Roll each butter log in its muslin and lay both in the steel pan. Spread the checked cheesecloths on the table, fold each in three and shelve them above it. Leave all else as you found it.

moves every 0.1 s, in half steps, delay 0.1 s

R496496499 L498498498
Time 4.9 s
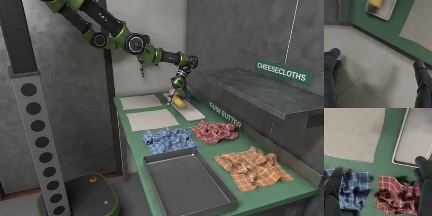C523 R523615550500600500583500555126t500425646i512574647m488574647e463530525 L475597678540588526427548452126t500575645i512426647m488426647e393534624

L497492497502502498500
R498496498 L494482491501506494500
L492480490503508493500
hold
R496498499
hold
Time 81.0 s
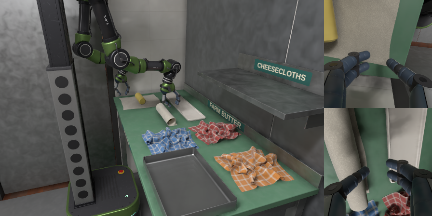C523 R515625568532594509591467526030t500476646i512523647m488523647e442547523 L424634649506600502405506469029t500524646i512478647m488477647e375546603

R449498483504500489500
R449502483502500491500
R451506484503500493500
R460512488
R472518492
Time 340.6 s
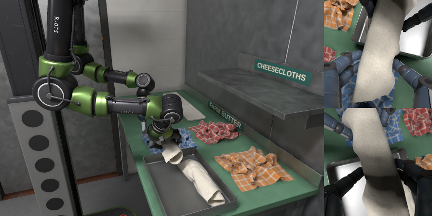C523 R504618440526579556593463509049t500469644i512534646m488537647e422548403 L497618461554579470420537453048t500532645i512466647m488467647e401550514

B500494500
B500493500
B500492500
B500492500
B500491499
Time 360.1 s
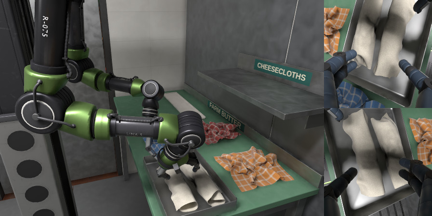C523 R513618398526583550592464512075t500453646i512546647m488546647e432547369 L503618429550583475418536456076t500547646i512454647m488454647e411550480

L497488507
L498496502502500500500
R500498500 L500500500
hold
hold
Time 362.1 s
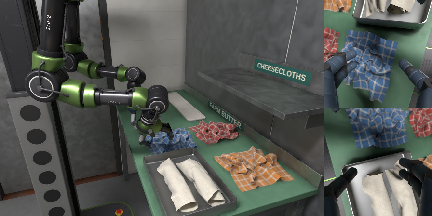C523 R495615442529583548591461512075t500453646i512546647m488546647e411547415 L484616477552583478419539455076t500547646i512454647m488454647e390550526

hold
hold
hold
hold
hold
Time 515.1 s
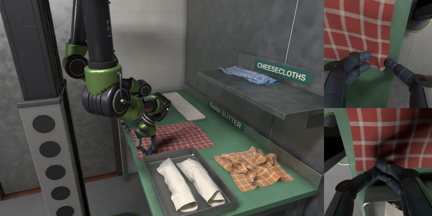C523 R482640459504600501595496531000t500496644i512504646m488504646e461551392 L458642520502600500405502469026t500522645i512479647m488479647e406548487

R502488500503500495500t500499500i500500499m500500499 L503484497503500495500t500501500i500498500m500499500
R504474501504500491500t500497500i500502500m500502500 L511466493504500489500t500503500i500496500m500497500
R510456500507500484500t500486501i500513501m500513501 L524444487506500480500t500503500
R514442499510500479500t500492501i500507501m500507501 L534432480506500474500t500504500i500496500m500496500
R521436493512500479500t500487501i500513501m500513501 L542428470504498472500t500503500i500497500
R528434488514502478500t500496500i500505500m500505500 L551430462500498473500t500504500i500496500m500496500
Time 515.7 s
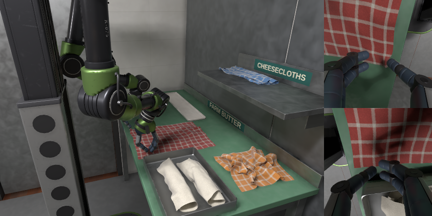C523 R483634459511599505594488531007t500487645i512511647m488511647e458551387 L461634518511599503405511469032t500525645i512476647m488476647e400546485

R534438480514502480500t500489500i500511500m500512500 L557436454499498476500
R539440473514502482500t500496500i500504500m500504500 L560440448497500476500t500504500i500496500m500496500
R542444468514500482500t500490501i500510500m500510500 L561446441497500476500
R545448463516500482500t500497501i500504500m500503500 L558450438497500476500t500504500i500496500m500496500
R546454459517502484500t500489500i500511500m500511500 L557454436493498479500
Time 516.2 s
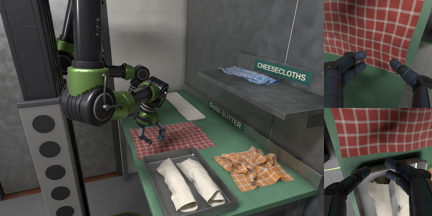C523 R491621455525596515592472528027t500477645i512522647m488522647e452549377 L474621509528596504409528468043t500531645i512471647m488471647e392544490

R547458455518502488500t500497500i500503500m500503500 L557458434491498479500t500504500i500496500m500496500
R550462448518502490500t500491500i500509500m500509500 L556462432489498480500
R551468443518502490500t500498500i500503500m500503500 L554468430488500482500t500503500i500497500m500496500
R543476447515502493500t500494500i500506500m500506500 L548474438488500484500
R535482457511502493500 L538482450491500488500m500498500
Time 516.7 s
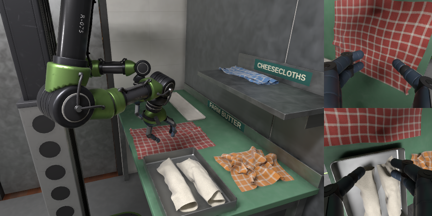C523 R502612445533590527589460522048t500467646i512532647m488532647e440546372 L486612494542591500415540465052t500535645i512466647m488466647e392544499

R521490475507502496500 L522490470i500499500
L509496486
hold
hold
hold
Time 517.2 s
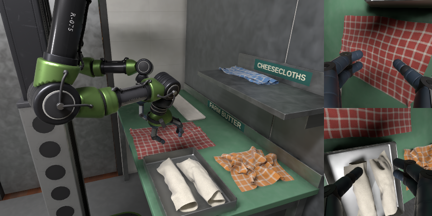C523 R507609440536588532588457519054t500464646i512535647m488535647e434545373 L491609488547588496417543464054t500536645i512465647m488465647e394545502

hold
hold
L500500500
L502500502
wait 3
R500498498 B500501500
B496508500
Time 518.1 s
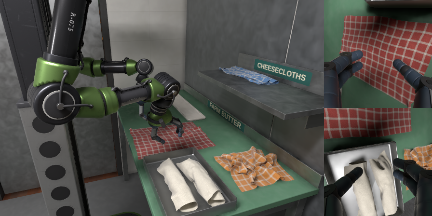C523 R507609440536588532588457519054t500464646i512535647m488535647e434545373 L492610488547588496417543464054t500536645i512465647m488465647e394545502

B490521500
B484536500
B479546500
B477551500
B477550500
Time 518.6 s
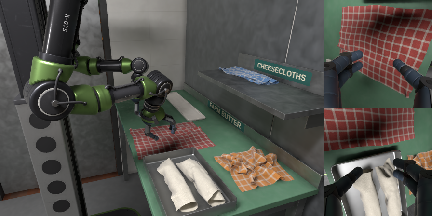C523 R498610449536588532588457519054t500464646i512535647m488535647e425545383 L483610498547588496417542464054t500536645i512465647m488465647e384545512

B481543500
L506498492500500500500 B486531500
B493516500
R510504490
hold
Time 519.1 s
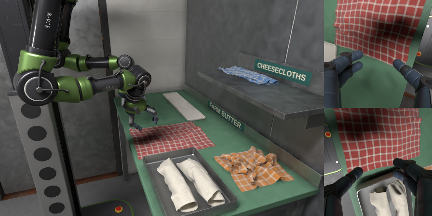C523 R482609467537588531588456519054t500463646i512535647m488535647e410544400 L466609515548588496417543463054t500536645i512465647m488465647e370545528

hold
hold
hold
L493500506
hold
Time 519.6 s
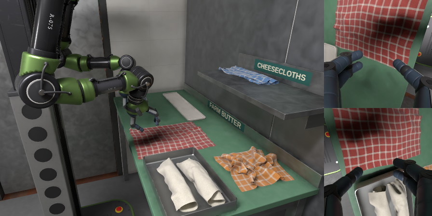C523 R483609466536588532588457519054t500463646i512535647m488535647e410545399 L468609514547588496417543464054t500536645i512465647m488465647e370545528

hold
hold
hold
hold
hold
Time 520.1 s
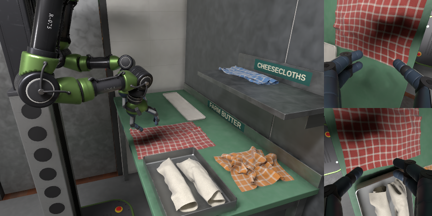C523 R483609466536588532588457519054t500463646i512535647m488535647e410545399 L468609514547588496417543464054t500536645i512465647m488465647e370545528

R486506493497500497500i500501500m500501500 L482506504504500499500t500501500i500499500
R472516486494500491500t500498500i500502500m500502500 L466516505509500496500t500502500i500498500m500498500
R455532473488502484500 L446532508519498494500
R445544467485502479500t500497500i500503500m500503500 L435544511524498490500t500503500i500497500m500497500
R445554467482502475500 L435554511528498490500
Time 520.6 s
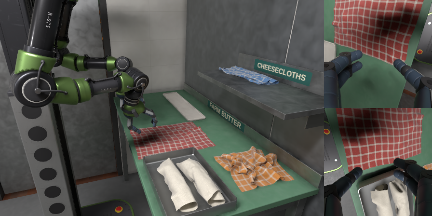C523 R479612464540587529586454520057t500462646i512536647m488536647e409543395 L463612515549587500418546465057t500537645i512464647m488463647e366543530

R453560472484500475500 L443560509526498490500t500502500i500498500m500498500
R467566479487500478500 L459566507522498489500
R478572484492500483500m500501500 L471572509516500490500i500499500
R488578490495502489500 L483578506510500492500
R492580492500500490500t500499500i500501500 L487580505506500492500t500501500i500499500
